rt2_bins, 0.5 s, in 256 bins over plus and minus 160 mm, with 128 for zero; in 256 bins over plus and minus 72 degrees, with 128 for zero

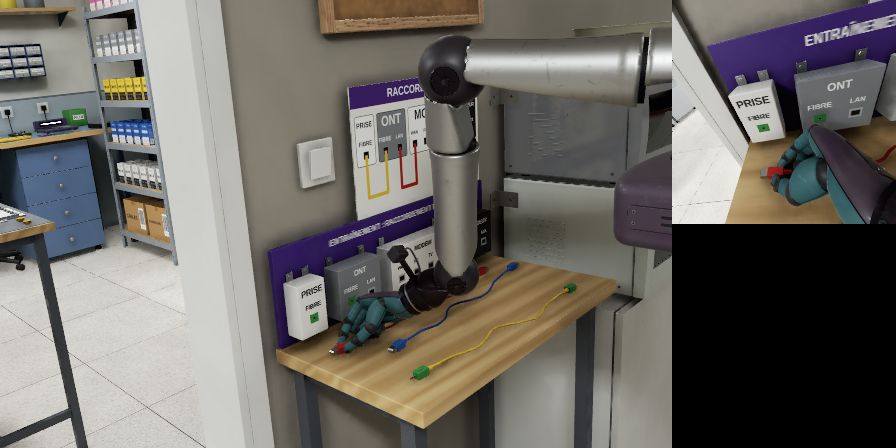R 605 177 13, 24 70 -67, 95 -32 0, 3, tips 16 32 124, 16 56 125, 6 44 72, -10 40 64, -22 39 57. Base. Camera -172 893 522, 71 -65 -26, -69 -72 -8

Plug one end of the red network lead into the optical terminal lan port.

0 121 127 133 128 128 123 255 127 121 131 127 136 131 128 128 124 128 128 124 128 128 126 128 128 128
